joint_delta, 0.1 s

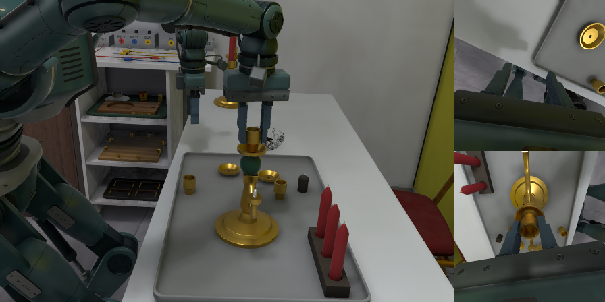R joints 125 38 -125 94 -63 78 129, 487 -212 216, 0 0 -100, -100 -10 0, 29. L joints 110 44 -116 121 -83 73 82, 376 160 122, 0 0 -100, 14 -99 0, 60. Torso joints 327. Base. Camera 372 -948 519, 8 91 -41, 100 -7 4

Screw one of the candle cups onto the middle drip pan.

R516492471501519478759490 L500499500499501500500500 B500500500
